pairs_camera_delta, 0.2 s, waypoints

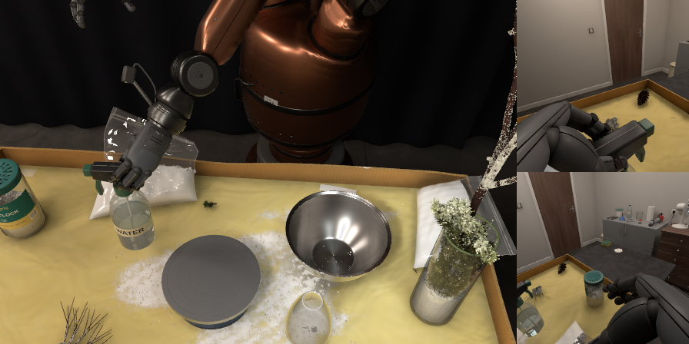R -296 -308 928, 31 95 2, -94 31 -13, 81, tips 13 -10 103, 18 89 104, 3 90 105, -11 90 102. L -237 5 810, -64 50 58, 4 -73 68, 18, tips 14 -18 105, 19 -48 106, 4 -48 105, -10 -47 103. Camera 834, 0 -68 -73

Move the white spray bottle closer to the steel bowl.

R: position x=+0 y=-1 z=+0 rotation rx=-0.1 ry=+0.0 rz=+0.0 | L: position x=+40 y=-29 z=+7 rotation rx=-0.5 ry=-3.7 rz=-4.0 grip=-15 thumb thumb_x=+2 thumb_y=-36 thumb_z=-14 index index_x=-3 index_y=+20 index_z=-10 middle middle_x=+0 middle_y=+9 middle_z=-5 ring ring_x=+1 ring_y=+7 ring_z=-3
